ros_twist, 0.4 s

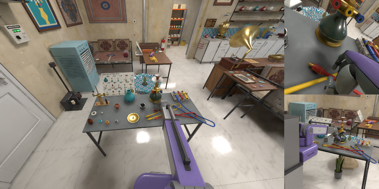R 739 22 33, -8 14 -99, 96 -26 -12, 6, tips 18 30 104, 18 66 105, 7 36 87, -9 32 79, -18 32 71. Base. Camera 41 175 858, 76 4 -65, 5 -100 0

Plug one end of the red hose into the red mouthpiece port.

twist: {linear: {x: 0.001, y: 0.010, z: -0.020}, angular: {x: 0.11, y: 0.34, z: -0.04}}
gripper: {position: 0.006}
thumb: {thumb_x: 0.000, thumb_y: 0.000, thumb_z: 0.000}
index: {index_x: 0.000, index_y: 0.000, index_z: 0.000}
middle: {middle_x: 0.000, middle_y: 0.000, middle_z: 0.000}
ring: {ring_x: 0.000, ring_y: 0.000, ring_z: 0.000}
little: {little_x: 0.000, little_y: 0.000, little_z: 0.000}
cmd_vel: {linear: {x: 0.000, y: 0.000}, angular: {z: 0.000}}
